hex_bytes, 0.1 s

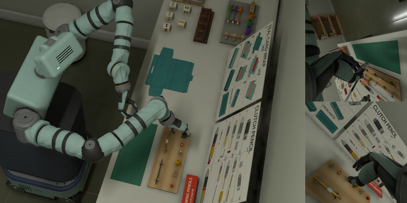R 144 1658 896, -2 100 0, 97 2 -26, 28, tips 12 19 104, 18 59 105, 4 60 105. L -34 1643 977, 74 60 -31, 56 -29 78, 10, tips 13 -27 104, 18 -49 105, 4 -49 105. Base. Camera 1777, 2 84 54, 100 -2 0

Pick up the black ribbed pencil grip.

8AE84087980B7FC79AA728008008008008008008008008008088587CE7B977A953FFF800800800800800800800800800800800800
